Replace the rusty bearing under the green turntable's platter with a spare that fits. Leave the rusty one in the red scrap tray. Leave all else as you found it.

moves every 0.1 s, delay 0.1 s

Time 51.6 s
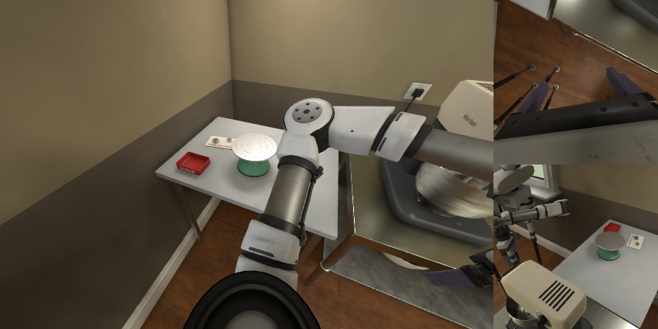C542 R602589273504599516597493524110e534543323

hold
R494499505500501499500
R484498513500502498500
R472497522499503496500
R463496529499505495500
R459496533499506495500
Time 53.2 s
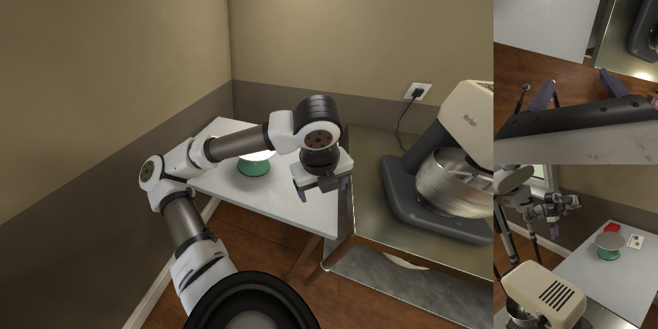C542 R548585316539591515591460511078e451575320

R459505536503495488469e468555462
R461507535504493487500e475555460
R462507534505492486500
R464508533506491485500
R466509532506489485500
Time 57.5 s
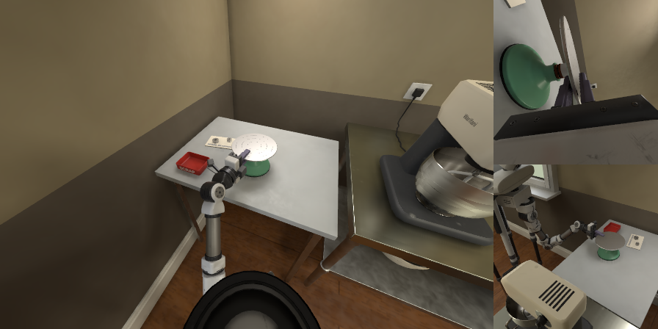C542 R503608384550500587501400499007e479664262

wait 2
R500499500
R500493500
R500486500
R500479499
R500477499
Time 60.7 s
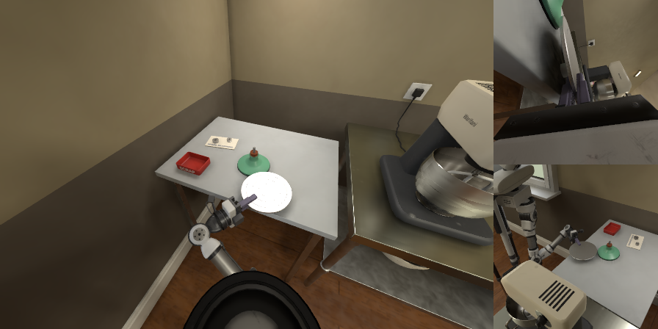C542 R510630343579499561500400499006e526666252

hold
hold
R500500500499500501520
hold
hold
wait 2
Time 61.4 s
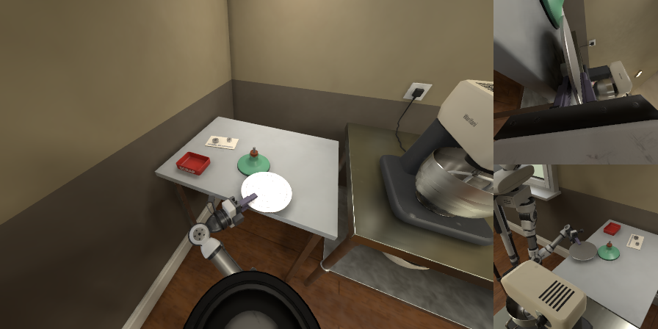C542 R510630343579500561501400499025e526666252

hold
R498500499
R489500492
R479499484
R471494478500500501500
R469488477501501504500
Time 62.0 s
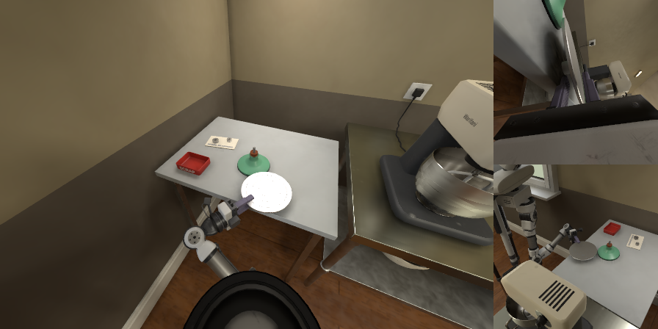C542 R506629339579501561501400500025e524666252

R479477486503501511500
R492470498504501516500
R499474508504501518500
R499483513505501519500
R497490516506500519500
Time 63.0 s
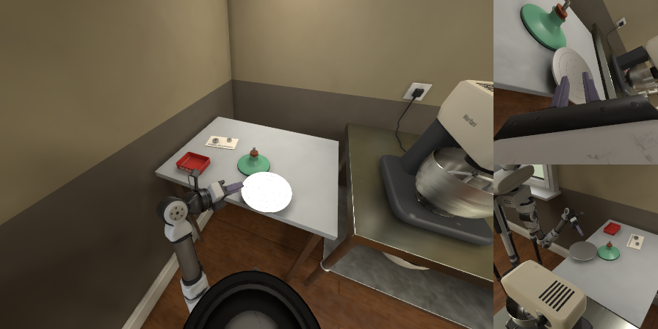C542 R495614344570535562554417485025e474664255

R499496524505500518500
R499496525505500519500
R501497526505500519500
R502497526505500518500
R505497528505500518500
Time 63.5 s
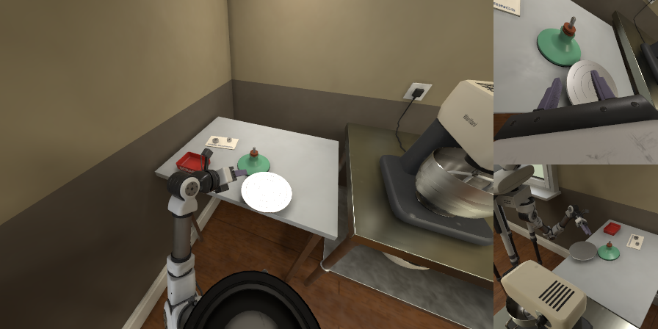C542 R494612358556551565579443478055e456653264

R506497530505500519500
R509498531505500519500
R513498532505499519500
R518499536504499519500
R522500539503500518500
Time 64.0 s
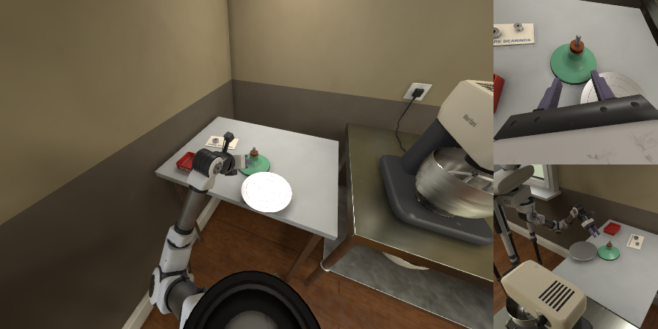C542 R499611374536562570593475474055e446640280

R521501534502500515500
R517500525502499510500
R510500514501499506500
R505500507
hold
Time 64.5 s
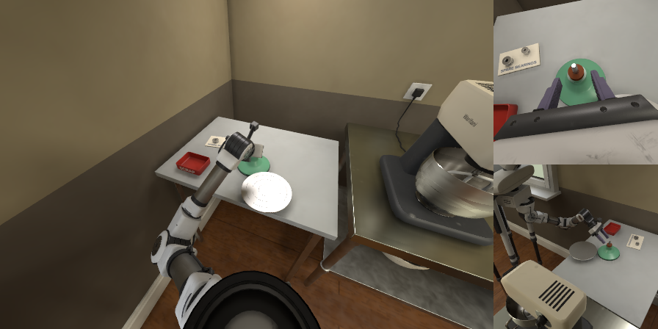C542 R508611389520566572597499474055e447628297

hold
hold
hold
hold
R501507506
R503513512
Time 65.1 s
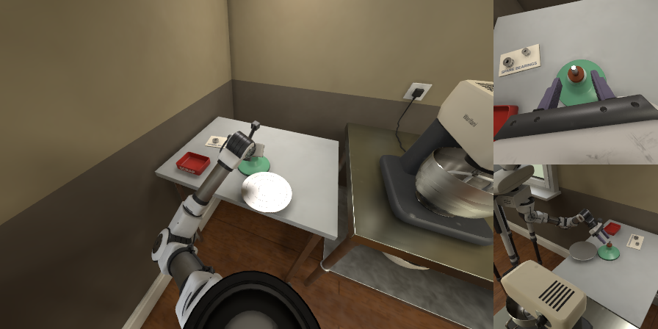C542 R508611390519566573597500474055e447627297

R504515515500500501500
R504514514
R503509510501500500500
R501505505
hold
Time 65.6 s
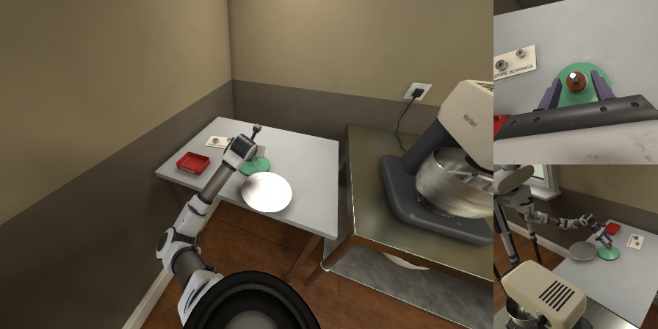C542 R510617397519566573597500474055e450629298

hold
R500500500500500500460
R500500500500500500460
R501500500500500500460
R501500500500500500460
R500500500500500500463
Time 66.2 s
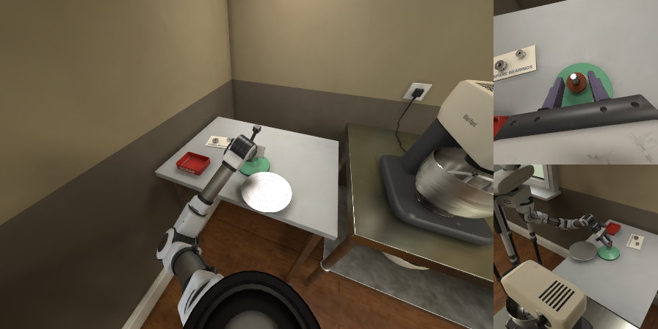C542 R510618397519566573597500474037e450629298

hold
R500499500
R500493499501500500500
R499485499
R499474498
R499466498
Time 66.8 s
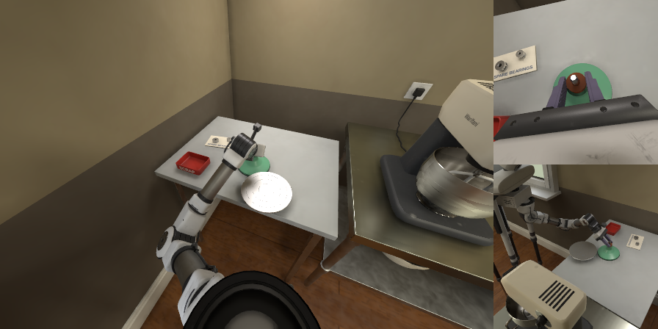C542 R510616397519566572597500474034e449628298

R500466499
R500466498501500500500
R499476497
R500493499
R501505503
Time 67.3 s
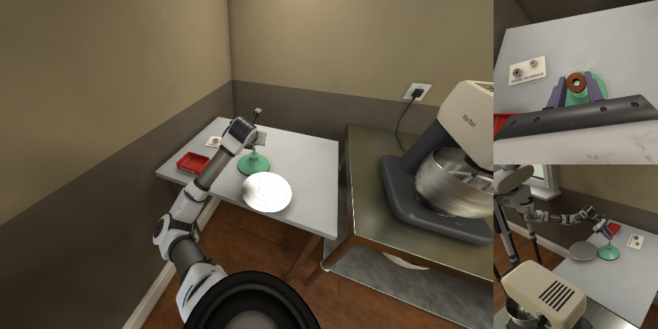C542 R510601397519565573597501474034e448619305

hold
hold
hold
R487503500499498500500
R472504501500496500500
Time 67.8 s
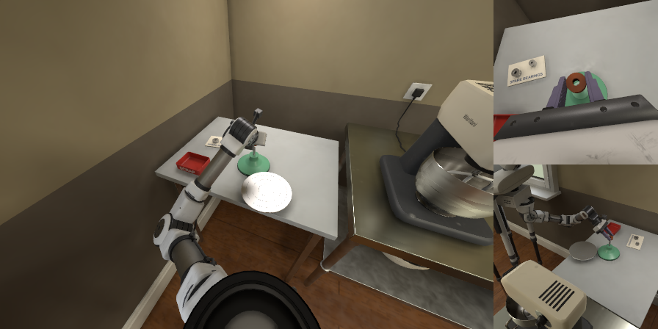C542 R510603397519566573597501475034e448619305

R458505502500493499500
R449507502500491500500
R444508503500490500500
R444507503500490500500
R444507503500490500500
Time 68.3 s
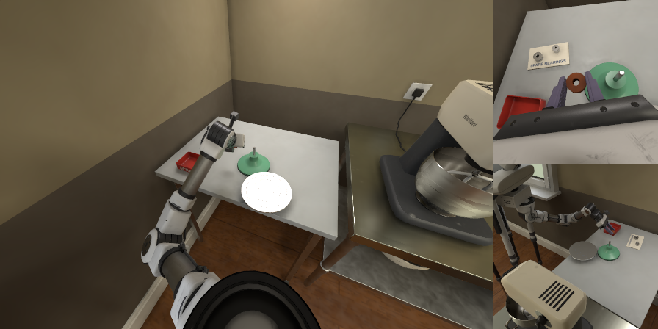C542 R485606398508566575599500489034e442623296

R444507503500490500500
R444507502500490500500
R444508502500490501500
R445509502500489501500
R447513502500489500500
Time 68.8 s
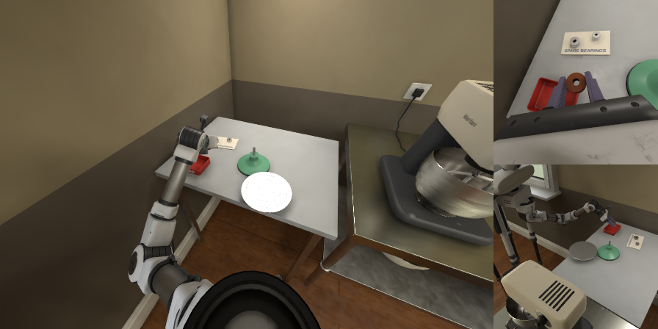C542 R455610399494566575600500508034e437625287

R458526502500492500500
R471538501
R486541501
R495536500
R500527500
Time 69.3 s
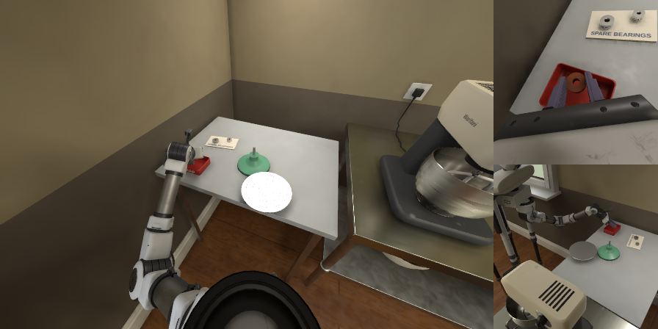C542 R438627400487566574599500517034e438631279

R501518499
R501511499
R501506500
hold
hold
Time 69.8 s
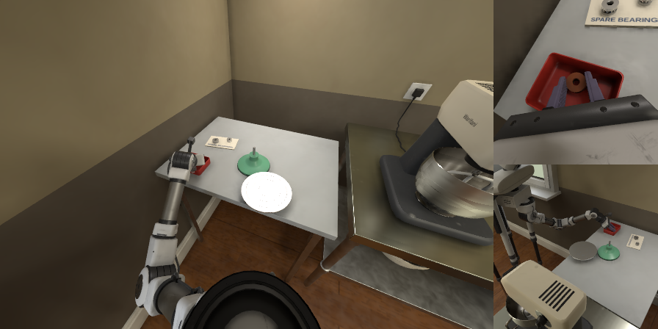C542 R438634400487566574599501517034e441636276

R500501500500500500512
hold
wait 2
R500498500
R500489499
R501477498
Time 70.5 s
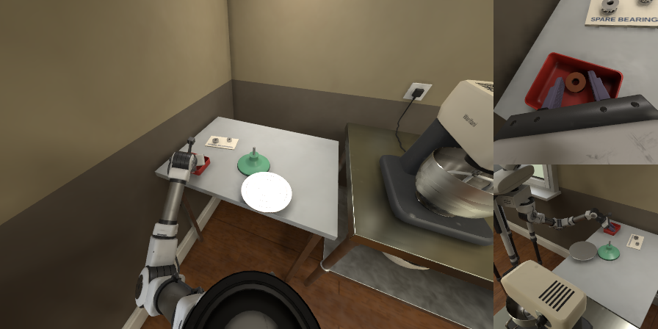C542 R438634400487566574599501517046e441636276

R503464499
R505459504500500500503
R512472519500499500500
R519489536
R522500545
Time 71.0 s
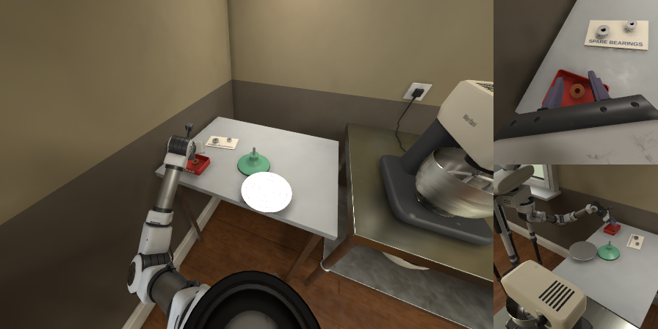C542 R441618403487566574599501517046e437627284

R520501546501499500500
R519501547
R518503547
R517507545
R516511541501499500500
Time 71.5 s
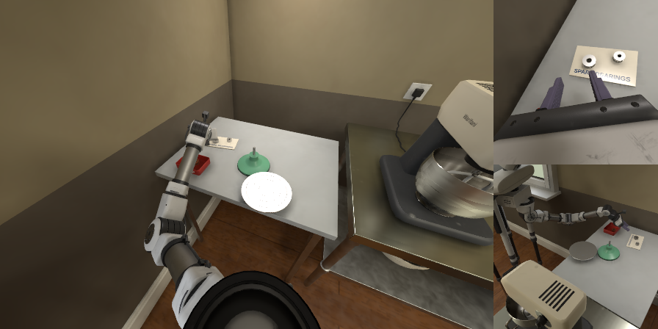C542 R452619427486566574598500518049e445617303

R513511531
R508508521
R504505512
R502503505
R501501502
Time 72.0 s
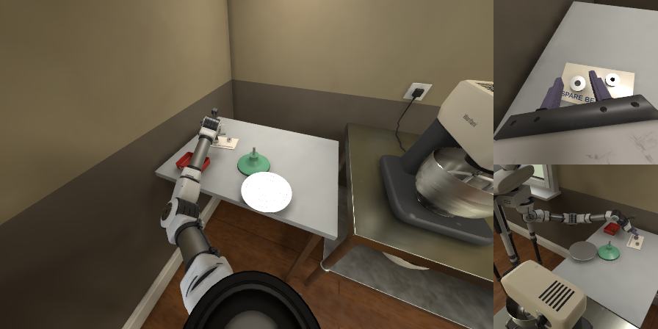C542 R458623442486565574598500519049e453611314

hold
hold
hold
hold
R498510501
R497520503
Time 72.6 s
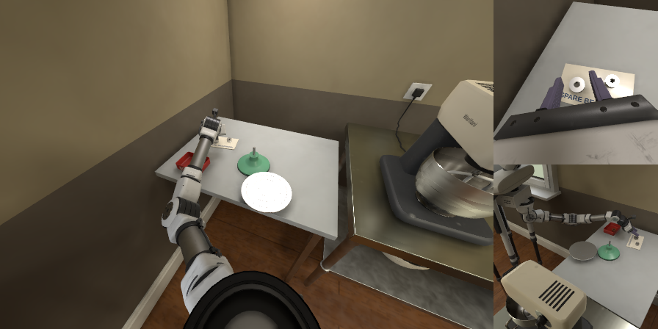C542 R458623443486565575598500519049e453611314

R497523504500499500500
R498518504
R499511502
R500506501
hold
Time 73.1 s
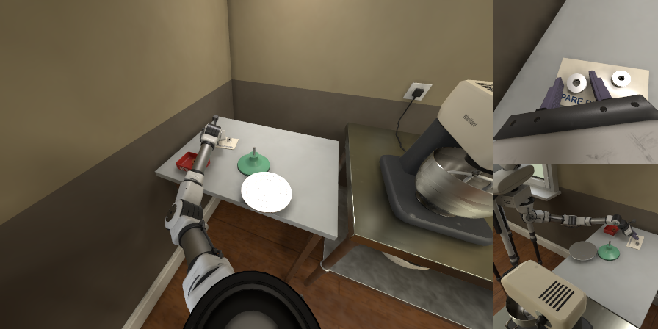C542 R457633444485565575598500520049e455614314

R500501500
R500500500500500500460
R500500500500500500460
R500500500500500500460
hold
R500500500500500500465
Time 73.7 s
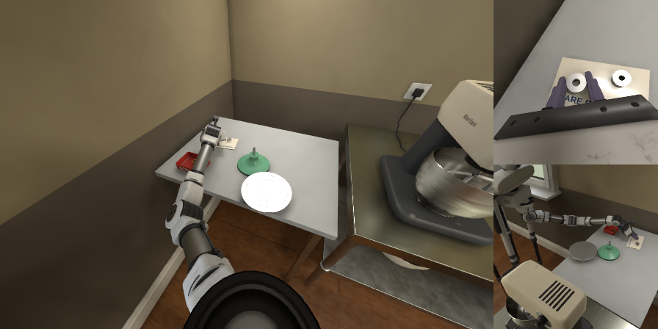C542 R457633444485565574598500520035e455615314

hold
R499498500
R499489500
R500478500
R501475500
R501479500
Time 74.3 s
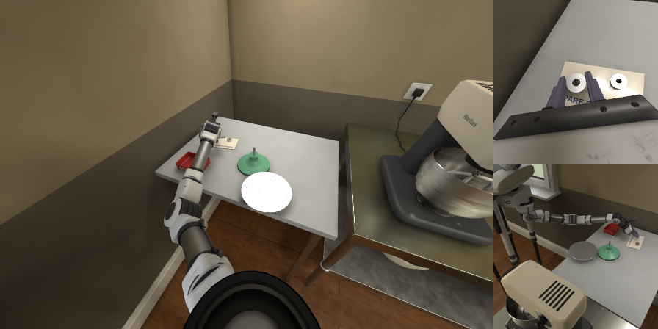C542 R457629444485565574598500520035e455613314

R500489500
hold
R500500500
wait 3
R509494492500503500500
R519488483500506500500
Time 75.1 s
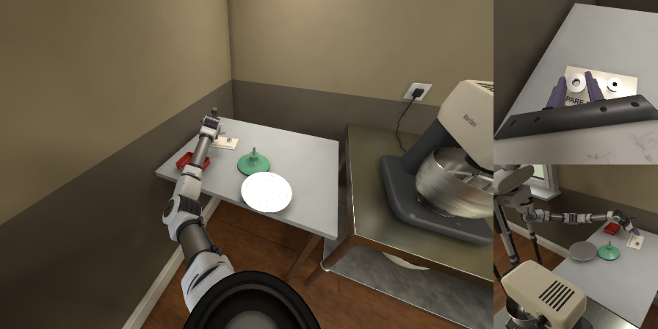C542 R457623444485565574598500520035e454610315

R529482474500508500500
R536479469499509500500
R539477466499510500500
R539477465500511500500
R540478464500512500500
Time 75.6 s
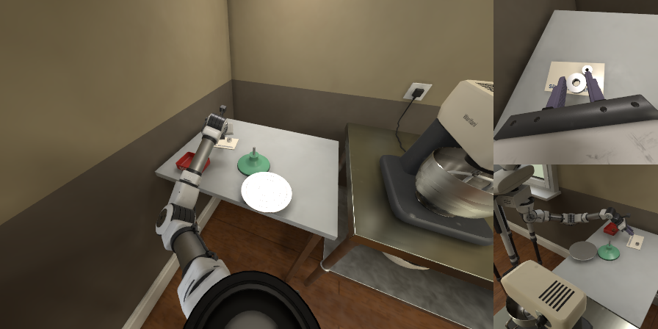C542 R472614431496565576600501505035e449614309

R541480464499512500500
R542484463499512500500
R542488462500511499500
R541493461500509499500
R540497463499508500500
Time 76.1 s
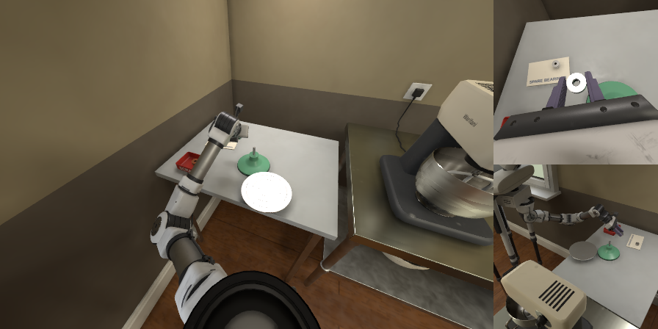C542 R494604411511565575599500485035e447617305

R534501469499506500500
R525502477500505500500
R515502486
R507501493
hold
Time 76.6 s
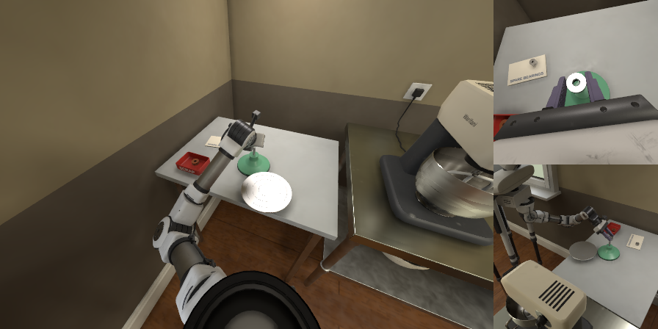C542 R509604397519565574597501475035e448621303

R501500500
hold
R500500500
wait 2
R501505501
R501510503
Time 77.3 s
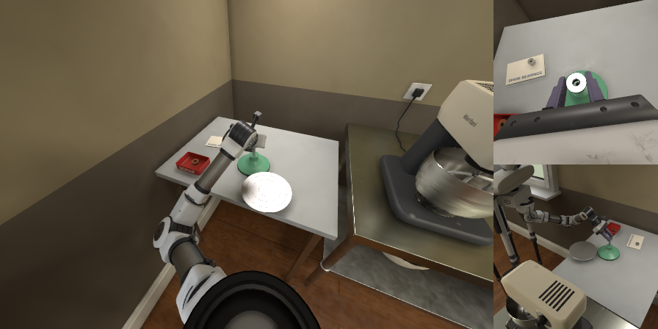C542 R510604396519565574597500475035e448621303

R501512503499501500500
R500512501
R500512501499500500500
R501515502498500500500
R501517502
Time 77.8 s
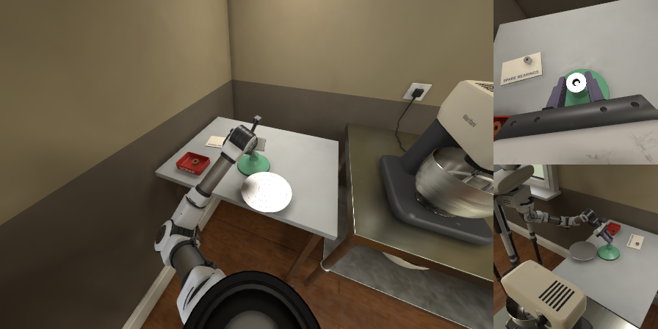C542 R510609398519565573597500474035e449624302

R501519502
R501515502498500501500
hold
R501508502
hold
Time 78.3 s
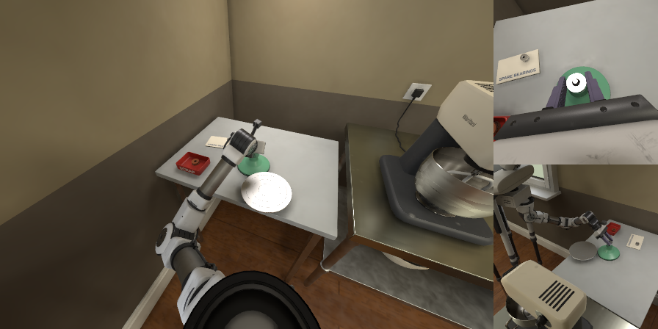C542 R510613398519566573597500474034e449626301

R501509502
R501511502500500500500
R501513502502500499500
R501517502
R501519501
R501520502
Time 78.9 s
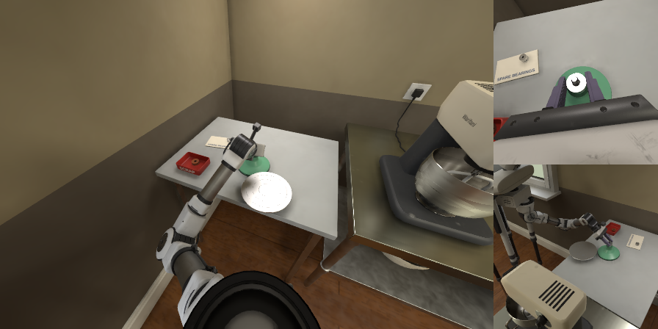C542 R510615398520563575597500474034e449629299

R502519502
R501515502497500501500
hold
R501513502
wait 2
R501507501498500500500
R500501500499501500500
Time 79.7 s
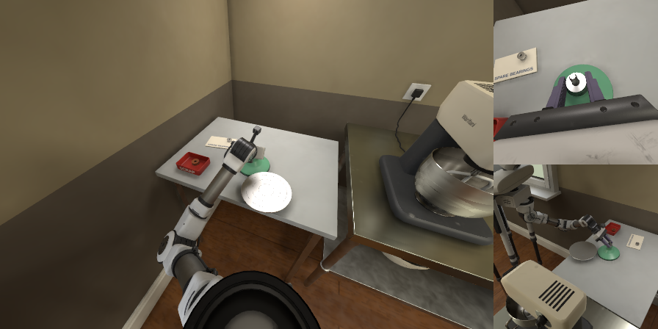C542 R510618398519563575597501474034e450631297

R500499500500501500500
R500498500500500500521
hold
hold
hold
hold
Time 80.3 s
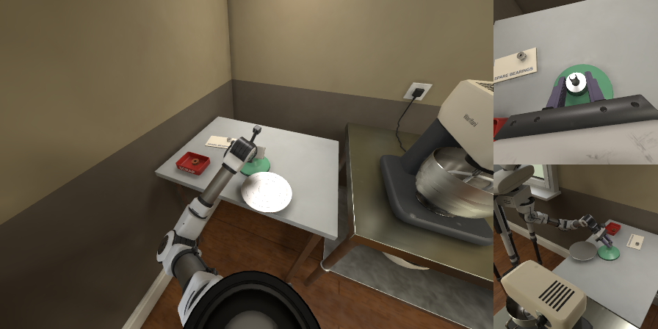C542 R510618397520563575597501474034e450631297

hold
R499500498
R497492490499500500500
R495484481498500499500
R494482473496500496500
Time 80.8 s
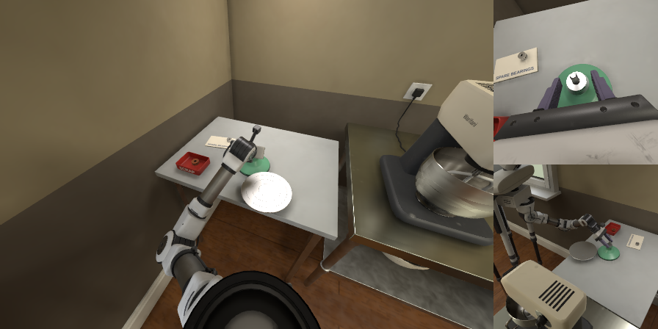C542 R510616396520563575597501474055e449630296

R494485469495500493500
R496491472494500488500
R498496476493500484500
R499499478493501482500
R499500478493500482470
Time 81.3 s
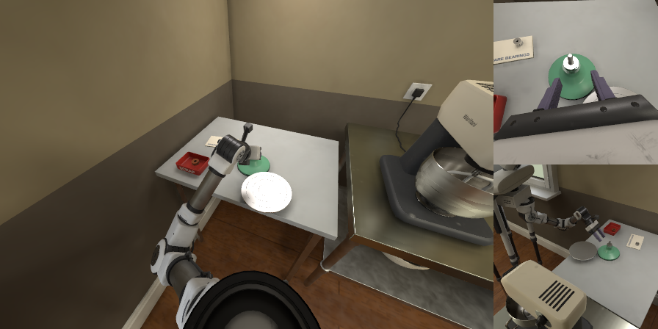C542 R507609381531565569595482475055e447633291

R498500478493500482500
R498500477493500482500
R497501476493500482500
R496501475494500482500
R496501475494500482500
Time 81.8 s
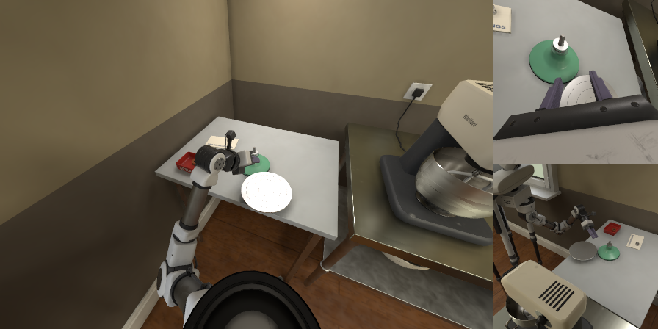C542 R506609369552559561583449479043e451643281

R495501475494500482500
R494502474494499482500
R493503474494499482500
R493504473495500481500
R491505472495500481500
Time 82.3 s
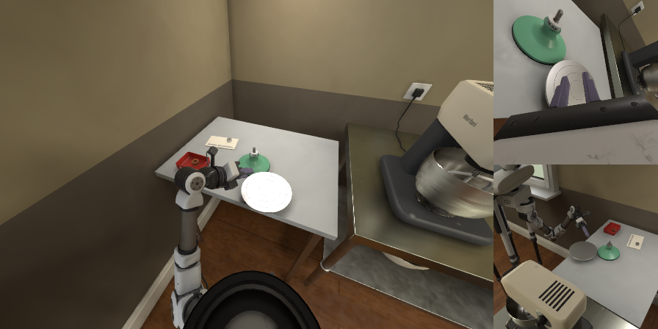C542 R503610355569545557561422487025e461656267

R488507471496500482500
R487509470497500482500
R485514470497499481500
R485519471497500481500
R489525480497500482500
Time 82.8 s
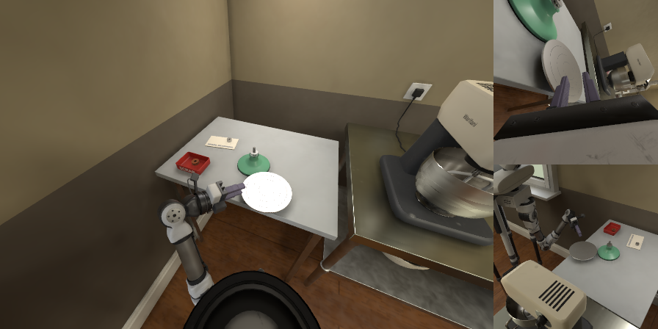C542 R497615339580521556530405493025e485667254

R494529490496501483500
R498528496496501486500
R500522499497501490500
R500513500498500495500
R500506500499500498500
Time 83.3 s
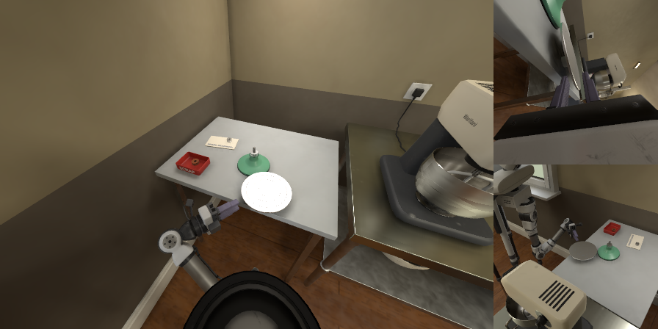C542 R494628333584500555502400498025e508669251

hold
hold
hold
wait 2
R511501508
R522501515499500501500
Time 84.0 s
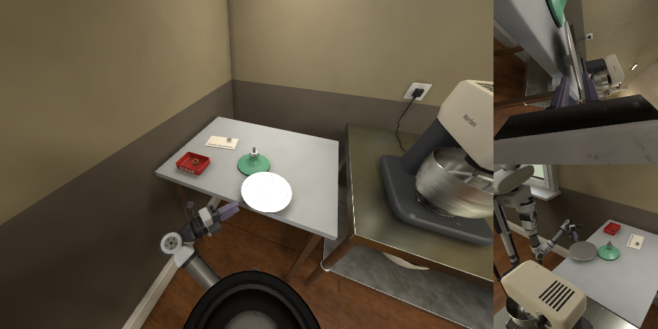C542 R494629333584499555500400499025e509669251

R528500518
R528500517
R525500515e512498501
R519500513
R510500507
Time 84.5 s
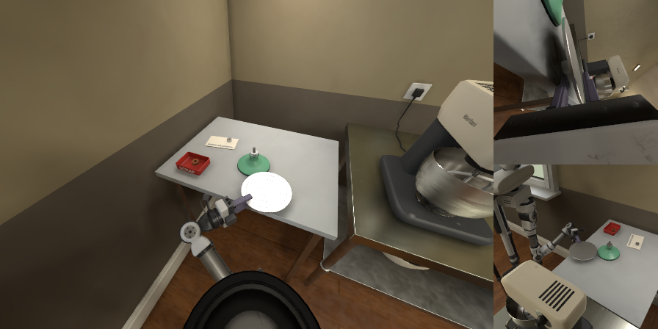C542 R507629342584501554501400500025e514668251

hold
R500500500
R500501500500500500474
hold
R500500500
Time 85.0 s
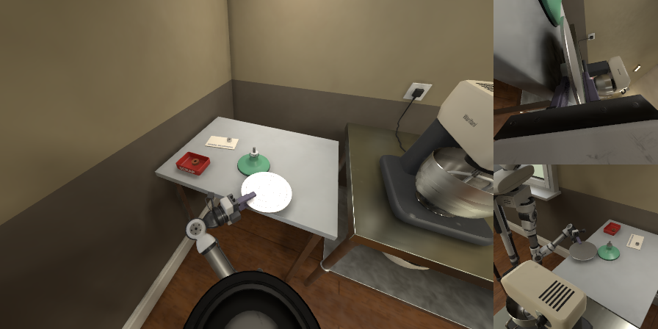C542 R510630343584501555501400500024e515668251

hold
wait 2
R500499500
R500490500
R500481500
R501477499
